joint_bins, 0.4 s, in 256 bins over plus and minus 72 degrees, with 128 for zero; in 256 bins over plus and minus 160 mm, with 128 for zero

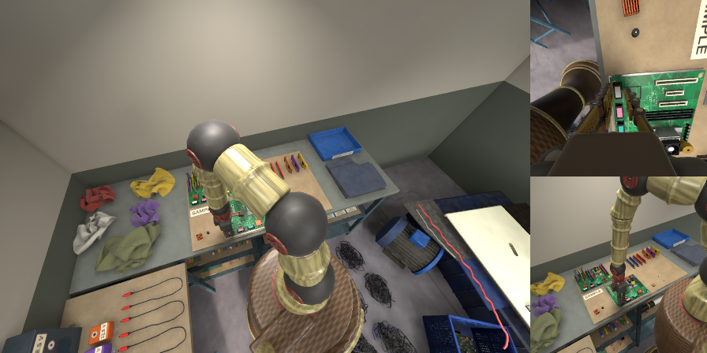R joints -8 20 49 103 0 8 -59, 435 57 66, 0 0 -100, 92 -39 0, 24. Torso joints 412. Base. Camera 36 146 1044, 46 -37 -81, -63 -78 0

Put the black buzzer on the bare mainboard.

121 130 124 122 127 136 186 56 128 128 128 128
